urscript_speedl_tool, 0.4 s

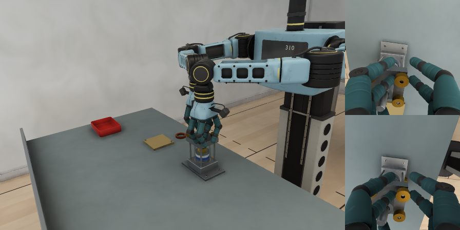R 73 385 854, 0 100 0, 76 -1 65, 22, tips 19 -19 131, 19 19 131, -19 20 132, -19 -20 131. L 80 385 741, -1 100 0, -77 -1 -64, 23, tips 18 19 131, 19 -20 131, -19 -20 131, -19 19 131. Base. Camera 530, -2 37 93, 100 6 0

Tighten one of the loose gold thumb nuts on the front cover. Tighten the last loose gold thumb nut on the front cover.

speedl(in_tool([-0.013, 0.032, 0.001, 0.00, 0.00, 1.98]), a=5) # right
rq_move(222) # right
set_thumb([0.000, 0.000, 0.000]) # right
set_index([0.000, 0.000, 0.000]) # right
set_middle([0.000, -0.001, -0.003]) # right
set_ring([0.000, 0.002, 0.001]) # right
speedl(in_tool([-0.016, 0.035, -0.001, 0.00, 0.00, 2.12]), a=5) # left
rq_move(233) # left
set_thumb([0.000, -0.010, -0.006]) # left
set_index([0.000, 0.017, -0.008]) # left
set_middle([0.000, 0.020, -0.009]) # left
set_ring([0.000, -0.018, -0.009]) # left
set_base([0.000, 0.000, 0.000])
